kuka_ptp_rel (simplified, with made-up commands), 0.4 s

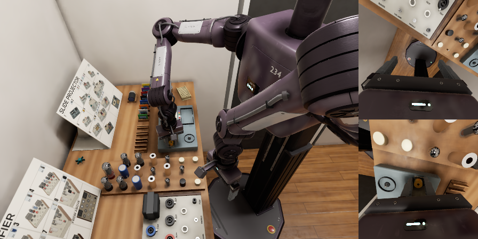R joints 78 54 -111 113 -63 -19 -120, 363 -220 61, 0 0 -100, 100 -7 0, 29. L joints 136 8 -143 136 -30 8 24, 305 97 197, 0 0 -100, 8 -100 0, 110. Torso joints 837. Base. Camera 540 369 864, -24 -64 -73, -92 40 -4

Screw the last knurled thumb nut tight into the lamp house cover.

R: PTP_REL {A1 -0.11, A2 0.02, A3 0.04, A4 -0.04, A5 0.05, A6 0.03, A7 0.02}
R: GRIP(12.6)
